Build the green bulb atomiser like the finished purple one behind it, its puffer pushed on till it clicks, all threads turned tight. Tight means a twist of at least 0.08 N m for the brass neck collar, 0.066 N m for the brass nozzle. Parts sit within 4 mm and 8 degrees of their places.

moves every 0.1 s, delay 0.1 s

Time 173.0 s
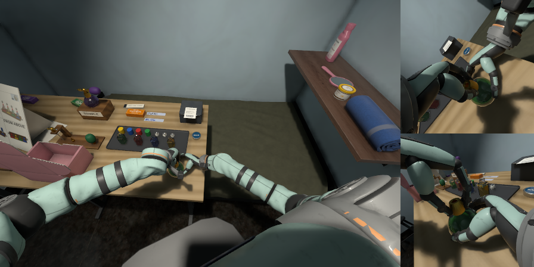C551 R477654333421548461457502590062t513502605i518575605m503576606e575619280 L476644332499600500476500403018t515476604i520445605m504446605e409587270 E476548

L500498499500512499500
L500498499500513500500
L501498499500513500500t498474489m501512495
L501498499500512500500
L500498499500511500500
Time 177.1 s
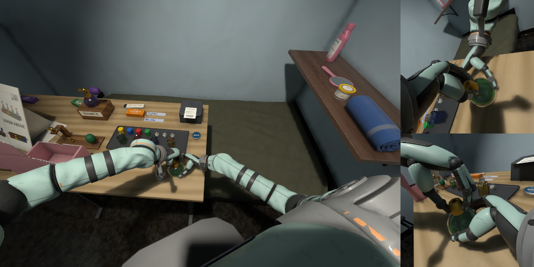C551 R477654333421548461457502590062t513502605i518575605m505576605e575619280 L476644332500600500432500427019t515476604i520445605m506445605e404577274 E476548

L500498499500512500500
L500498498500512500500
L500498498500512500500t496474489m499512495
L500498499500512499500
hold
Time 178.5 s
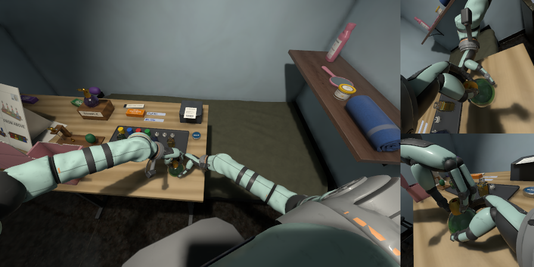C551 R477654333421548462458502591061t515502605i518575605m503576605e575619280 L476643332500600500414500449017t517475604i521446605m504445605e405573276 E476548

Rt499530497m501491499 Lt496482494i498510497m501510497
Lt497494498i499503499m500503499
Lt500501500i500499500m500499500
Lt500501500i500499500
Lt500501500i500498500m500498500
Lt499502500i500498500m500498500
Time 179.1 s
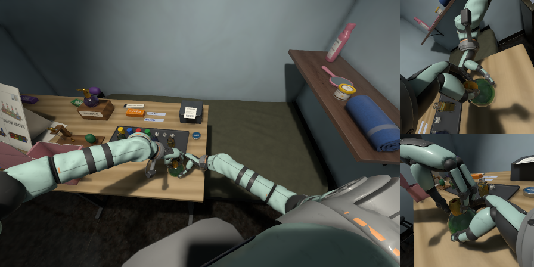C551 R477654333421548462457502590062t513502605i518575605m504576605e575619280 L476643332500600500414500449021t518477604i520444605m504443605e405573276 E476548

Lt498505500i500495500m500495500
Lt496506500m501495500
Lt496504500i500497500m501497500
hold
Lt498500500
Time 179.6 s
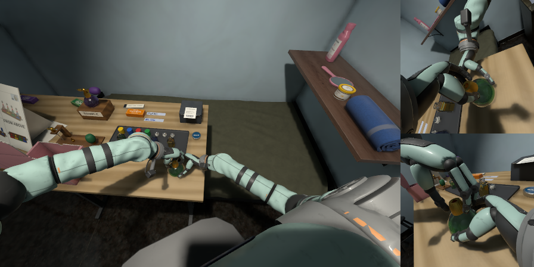C551 R477654333421548462457502590062t513502605i518575605m504576605e575619280 L476643332500600500414500450032t514483604i520439605m505438605e405573276 E476548

hold
hold
R500498499500500500500
hold
hold
hold
R500498499
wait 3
R500499499t500521499i499487500m501494500 Lt499504500i500496500m501497500
R500500499t500506500i500496500m500498500 Lm501496500
R500501498t500499500i500501500m500501500
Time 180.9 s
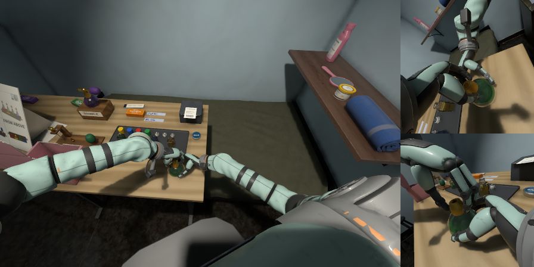C551 R477654333421548461457502590062t513502605i518575605m503577605e575619280 L476643332500600500414500450033t513483604i520438605m505438605e405573276 E476548

Rt500499500i500501500m500501500 Lm500498500
Rt499498500i499501500m500502500
Rt499498500i499502500m500502500
Rt499494500i499506500m500506500
Rt500492499i500510499m500508500
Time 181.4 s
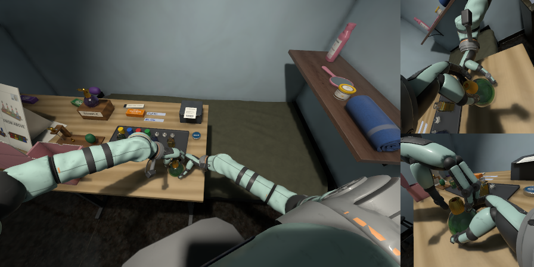C551 R477655332421548461457502590068t513499604i518579605m504579605e575619280 L476643332500600500414500450039t512486604i520435605m506434605e405573276 E476548

Rt500494499i500508499m500507500
Ri500503500
hold
hold
hold
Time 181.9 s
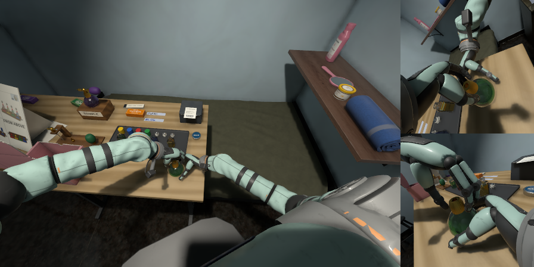C551 R477655332421548461457502590081t512491603i518588605m503587605e575619280 L476643332500600500414500450039t512486604i520435605m505434605e405573276 E476548

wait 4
R500498500
R501497500 L500495499500499500500
R505495502 L499486499499495498500
R511492504 L498477497498491494500
R517488507 L495472493497486490500
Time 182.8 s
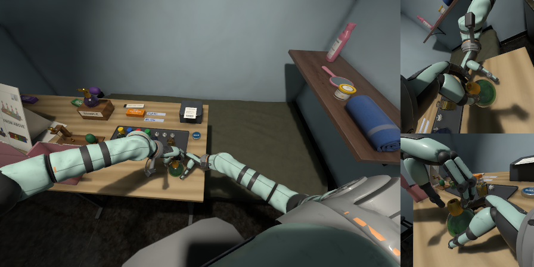C551 R479653333421548461457502590081t512491603i518587605m503587605e576618280 L476640332502600499416501445039t512486604i520435605m505434605e404571276 E476548

R521483510501500499500 L492472487496481488500
R519476512502501496500 L488481479495479487500
R515471512502502494500 L485491473495478486500
R508467512503502491500 L483496470495478486500
R502465511505503489500e503493513 L483497469495478486500
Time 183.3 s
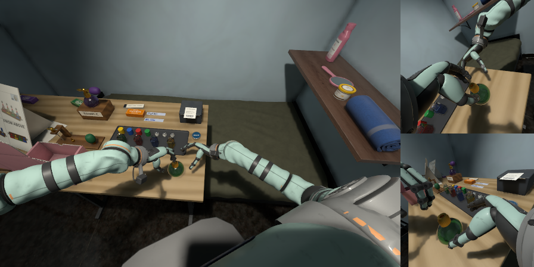C551 R489642340424555464459503591081t512491603i518587605m503587605e585613284 L471630322527596496444512418039t512486604i520435605m505434605e390572264 E476548

R498465511506504489500 L483497469495478486500
R497466512505504488500 L483498469495478486500
R496467515505504488500 L484498469495478486500
R494470517505504488500 L484498470495478486500
R491472519505504488500 L484498470495478486500
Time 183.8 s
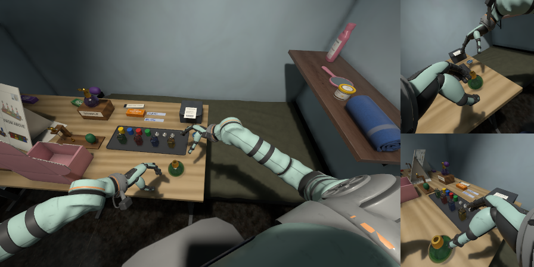C551 R488625348437574476466502594081t512491603i518587605m504587605e584609294 L463628306551586504486513402039t512486604i520435605m505434605e381587237 E476548

R489474520505504489500 L485499469495478486500
R489479518505503490500 L485499469495478486500
R491484515504502492500 L487499471496480487500
R494488510502502494500 L490499478497484491500
R497492506501501496500 L494499486498489494500
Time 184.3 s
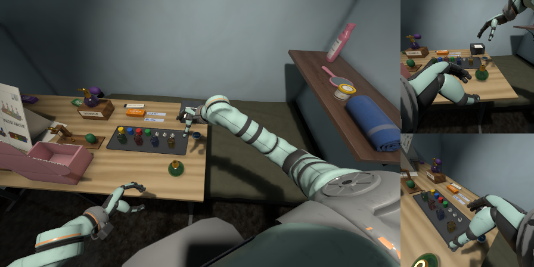C551 R483614359450585485472501596081t512491603i518587605m504587605e575603309 L455627292567572520527502404039t512486604i520435605m505434605e384596206 E476548

R499496503 L498500493499495497500
R500499501501500500500
hold
L500499499
R501498499
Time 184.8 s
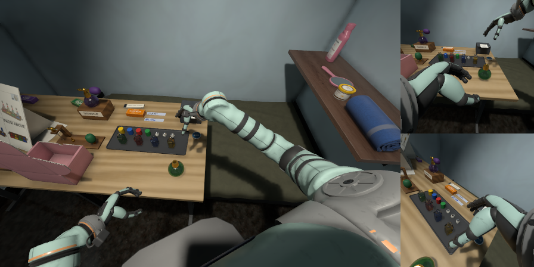C551 R482613360452587486473500596081t512491603i518587605m504587605e573601312 L454627289568569524533500406039t512486604i520435605m505434605e386598198 E476548

hold
B502503501
B507509503
B513518507
B519527510
B524535513
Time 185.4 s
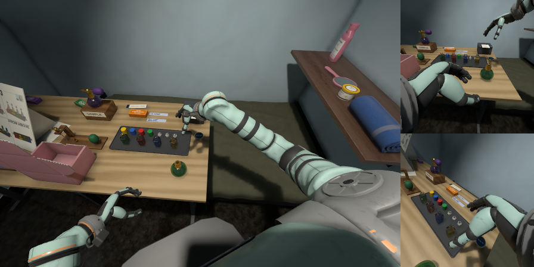C551 R482613360452586487473500596081t512491603i518587605m504587605e570601312 L453626290567570524533500406039t512486604i520435605m505434605e383598199 E476548

B529542516
B533547518
B535551519
B537553520
B537554520
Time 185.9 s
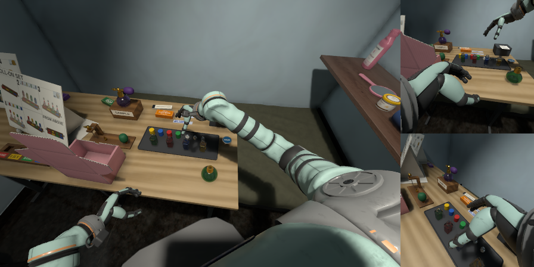C551 R482613360452587486473500596081t512491603i518587605m504587605e572601312 L453627289568570524533500406039t512486604i520435605m505434605e386598198 E476548

B536553520
B535550519
B532545517
B527540515
B522533512
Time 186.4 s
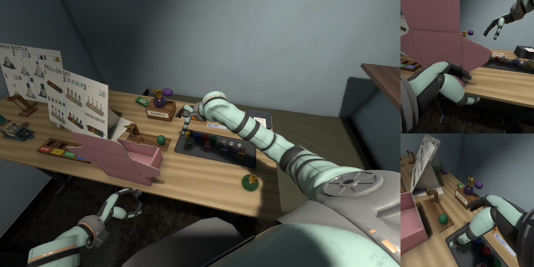C551 R483613360453587487473500596081t512491603i518587605m504587605e574601311 L454627289568569524533500406039t512486604i520435605m505434605e387598198 E476548

B517524509
B511515506
hold
hold
hold
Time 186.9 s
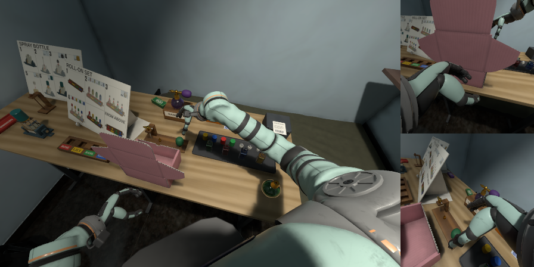C551 R484613360453587487473500596081t512491603i518587605m504587605e575601311 L455627289568569524533500406039t512486604i520435605m505434605e388598198 E476548

hold
hold
hold
hold
hold
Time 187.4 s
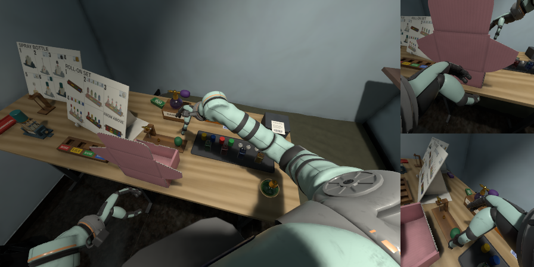C551 R483613360452587486473500596081t512491603i518587605m504587605e573601312 L454627289568569524533500406039t512486604i520435605m505434605e386598198 E476548

hold
hold
hold
hold
Ri501501500
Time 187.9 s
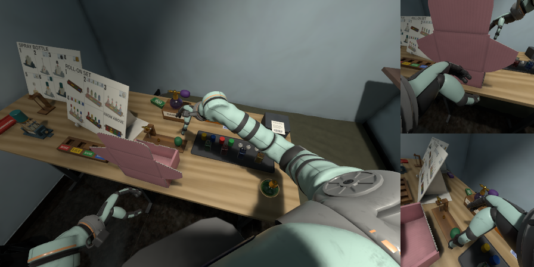C551 R483613360452587487473500596081t512491603i518587605m504587605e573601312 L454627289568569524533500406039t512486604i520435605m505434605e386598198 E476548

Rt500499500i502502500m501502500
Rt500498500m502502500
hold
hold
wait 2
R492501502500502500500t501504501i500494501m500498500
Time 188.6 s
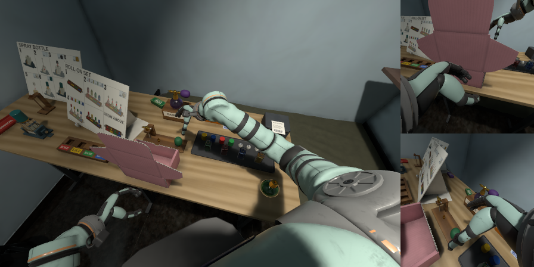C551 R483613360452587487473500596081t512489603i520589604m505589606e573601312 L454627289568569524533500406039t512486604i520435605m505434605e386598198 E476548

R482503506500505499500t501510501i500488501m500492500
R471506509500507499500t500513501i500486501m500489500
R464508512501509499500t500511501i501488500m500489500
R460509513501510498500t500508501i501488500m500489500
R460509513501510498500t500505499i500489500m500488500
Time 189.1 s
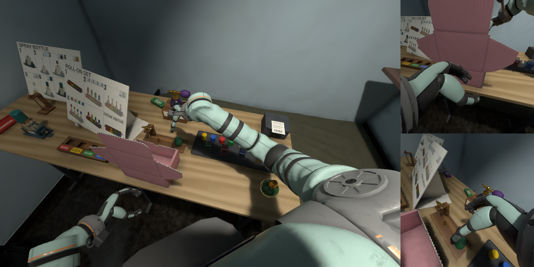C551 R471617365452587491483501598064t513500605i520574605m505579605e560602314 L454627289568570524533500406039t512486604i520435605m505434605e386598198 E476548

R460509513501510499500t500502498i500488500m500488500
R462509513501510499500t500506499i500495500m500488500
R468511510501508499500t500510500i500495500m500495500
R474513506501506499500t500511500m500494500
R483514504t500500499i500498500m500498500
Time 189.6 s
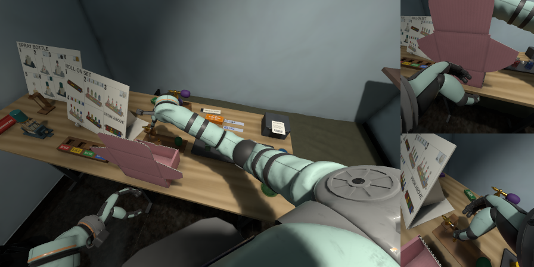C551 R450623372454589499500501600040t513510605i520561605m505563606e536599315 L454627289568569524533500406039t512486604i520435605m505434605e386598198 E476548

R490514501t500506499i499495499m500493499
R493515500t500502500i500499500m500499500
R493514500t500504500
R494512499t500502500i500501500m500500499
R496510499t501511498i500495499m500495498
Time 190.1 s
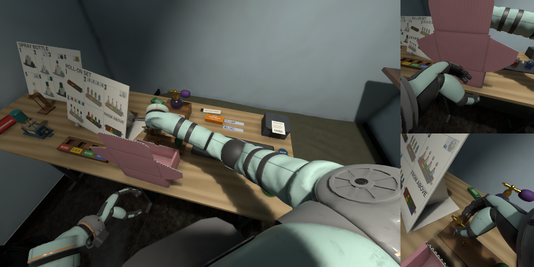C551 R443632374455589501502500600029t513517604i520558605m505559605e528598314 L454627289568569524533500406039t512486604i520435605m505434605e386598198 E476548

R498505499t500502500i500501500m500501500
Rt500504500i500499500m500499500
Rt499497501i500503500m500503501
Ri500502500
hold
hold
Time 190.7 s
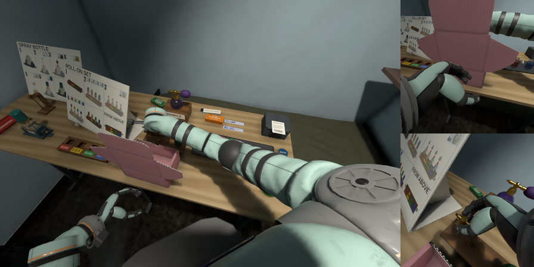C551 R441635374455589501503500600025t513520604i520558605m505559605e527597314 L454627289568569524533500406039t512486604i520435605m505434605e386598198 E476548

hold
R502498499
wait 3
Rt500505500i500496500m500495500
hold
Rt500505500i500496500m500495500
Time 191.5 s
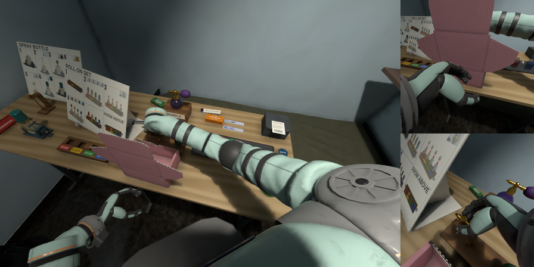C551 R442635374455589501503500600023t513522604i520557605m505557605e527598314 L454627289568569524533500406039t512486604i520435605m505434605e386598198 E476548

Rt500504500i500496500m500495500
Rt500504500i500496500m500495500
Rt500504500i500496500m500495500
Rt500504500i500496500m500497500
Rt499500500i500499500m500499500
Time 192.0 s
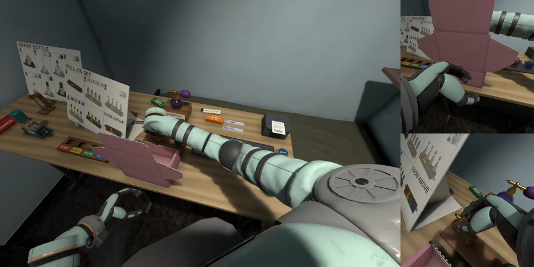C551 R442635374455589501503500600011t513527605i520552605m505551606e527598314 L454627289568569524533500406039t512486604i520435605m505434605e386598198 E476548

Rt500505498i500498499m500497498
Rt501510496i499496498m500495497
Rt502514495i499494498m500493497
Rt501510497i499496499m499494498
R501492499500499500500t501507498m499495498
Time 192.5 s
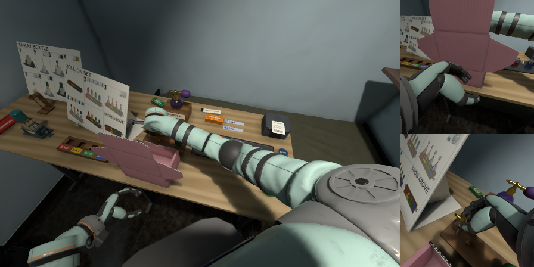C551 R442635373455589501503500600009t513529604i520551605m506550605e527598314 L454627289568569524533500406039t512486604i520435605m505434605e386598198 E476548

R501482499500497500500e504495507
R501472500500496501500e505492509
R502465500500494501500e504492509
R501462500500493500500t501509498m500495498e503490510
R501463500500493500500t501510497i499495498e502489511
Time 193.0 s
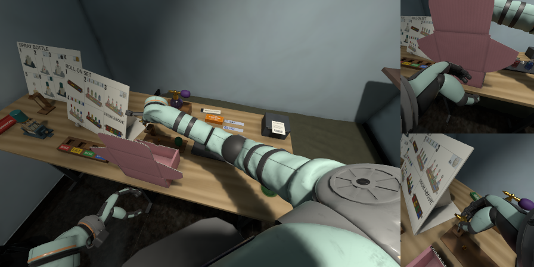C551 R442623373454589498495500600009t513529604i520551605m505550605e529595317 L454627289568569524533500406039t512486604i520435605m505434605e386598198 E476548

R511468497500493500500t501509497e512494509
R529476491500491500500t501507498i499496499
R546485487500488500500t501508498i499495499
R557493483499487500500t501510496i499495498m500494497
R561497482499487500500t501512496i499494498
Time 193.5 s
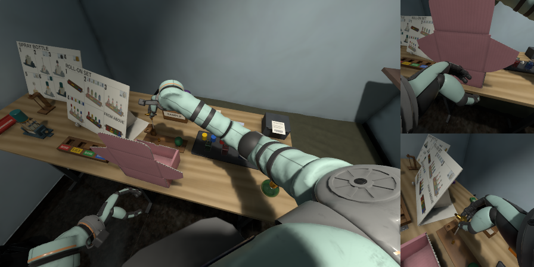C551 R456610369456589490477499597009t513529604i520551605m505550605e542595320 L454627289568569524533500406039t512486604i520435605m505434605e387598198 E476548

R562499481499487500500
R561499480499487500500t501511496
R561499480499487500500
R560499479499488500500
R560500478499489500500
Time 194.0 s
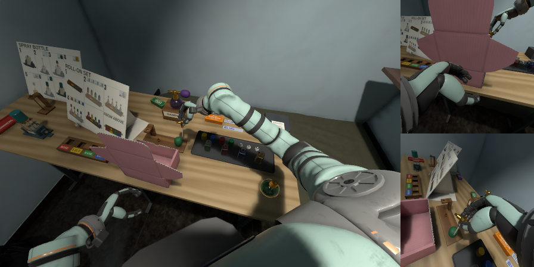C551 R489609358459589480455499589008t513530604i520551605m505550605e575598313 L454627289568569524533500406039t512486604i520435605m505434605e386598198 E476548

R560500476499489499500
R559500474499490499500
R558501472499492500500e547486459
R557502471499493500500e542487454
R556502470499493499500e537485451
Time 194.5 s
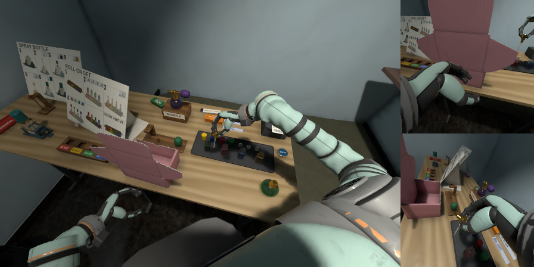C551 R520610344463589474440499580008t513530604i520551605m505549605e604591295 L454627289568569524533500406039t512486604i520435605m505434605e386598198 E476548

R555502468499494499500e532485448
R554503467499495500500e526486444
R554504466499496500500e519488442
R554503465499496499500e513488442
R554504465499496499500e508488445
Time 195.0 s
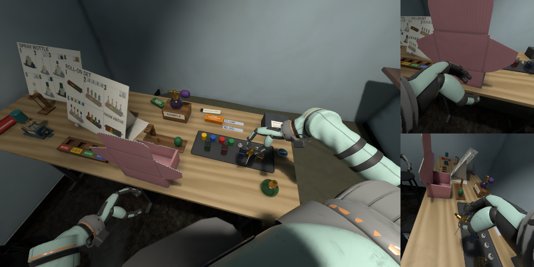C551 R550612326465589470433499574008t513530604i520551605m505549605e620585265 L453627290568569524533500406039t512486604i520435605m505434605e385598199 E476548

R550504468499497499500e504488451
R543503472499497499500e501489460
R532505480
R518509489
R508509496499499500500
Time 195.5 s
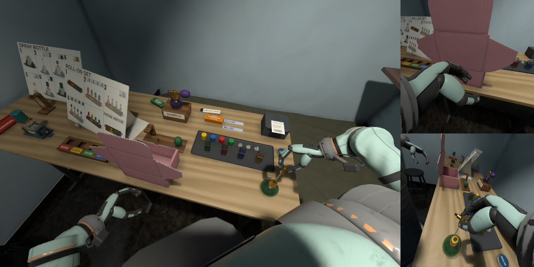C551 R572614312467589469430499571008t513530604i520551605m505549605e621580241 L453627290568569524533500406039t512486604i520435605m505434605e385598199 E476548

Rt500508497m500496498
R500500500499500499500t500506499i499495499m500496499
hold
Rt500507498m500497499
Ri500496498
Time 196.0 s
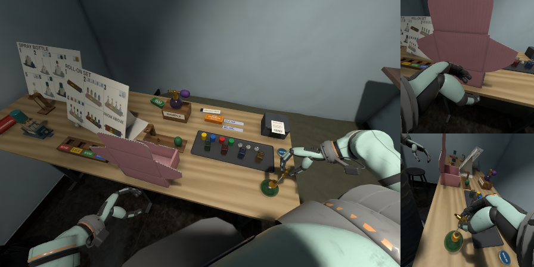C551 R573616311468589467429500570009t513528604i520551605m506549605e620580240 L453627290568570524533500406039t512486604i520435605m505434605e385598199 E476548

hold
R499499500
hold
hold
R498499500506500496500
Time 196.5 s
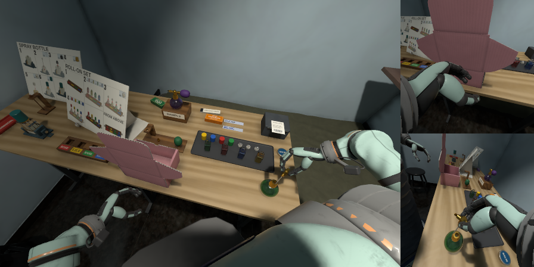C551 R573617311468589467429500570009t512529604i520551605m506550605e620580240 L453627290568569524533500406039t512486604i520435605m505434605e385598199 E476548

R497499501510500493500
R497502500507501495500
R498507499503503498500
R499513499501508500500
R500517499500514500500
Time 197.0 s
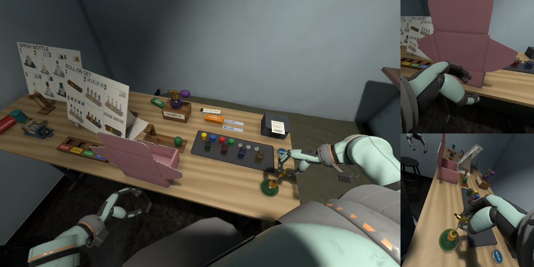C551 R573620312473594478432498573009t512529604i520551605m506550605e618583236 L454627290568569524533500406039t512486604i520435605m505434605e386598199 E476548

R500519499500517500500t501508498i499496499m499495498
R500519499500517500500t502509497e478519480
R500516498500516500500t502511496i499495498m499494497e478517481
R500512499500515499500i499494498e480513483
R500509499500513499500t501511496m500494497
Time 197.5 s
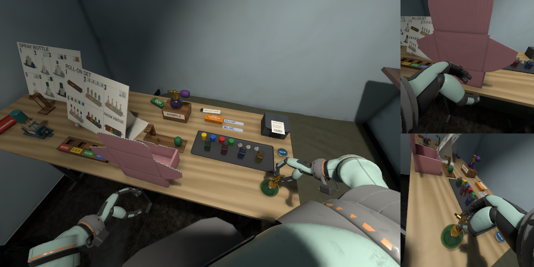C551 R573630312467594486457498590008t513529604i520551605m505549605e608592226 L453627290568569524533500406039t512486604i520435605m505434605e386598199 E476548

R500507499500510500500i498493498
R500507500500508500500t501507498i499495498m500496498
R500507500500506500500
R500506500500505500500
R499505500500504500500i499496499
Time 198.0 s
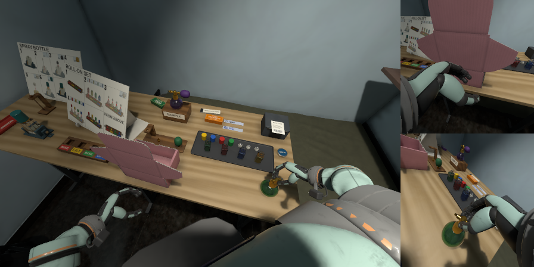C551 R573635312465594492472498596008t513529604i520551605m505549605e600597221 L453627290568569524533500406039t512486604i520435605m505434605e386598199 E476548

hold
hold
R500499500
hold
hold
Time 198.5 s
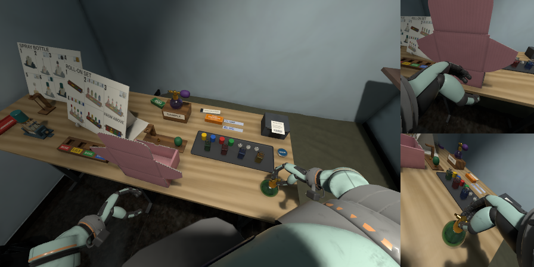C551 R573636312465594493475498597008t513529604i520551605m505549605e598598220 L453627290568569524533500406039t512486604i520435605m505434605e386598199 E476548

hold
Rt500504499i499497499m500498499
Rt501500500i500499500m500499500
Rt500499500i500501500m500501500
Rt500498500i500502500m500502500
Rt500498500i500503500m500503500
Rt500497500i500503500m500503500
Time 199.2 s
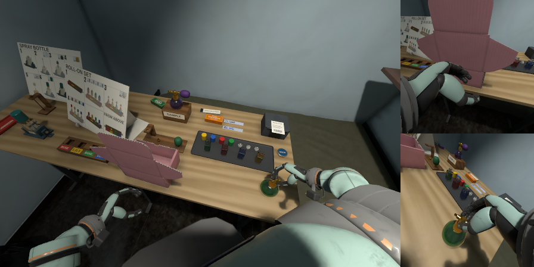C551 R573636312465594493475498597012t513527604i520552605m505550605e598598220 L453627290568569524533500406039t512486604i520435605m505434605e386598199 E476548

Rt500494500i500506500m500508500
Rt500494500
Rt500495500i500504500
hold
hold
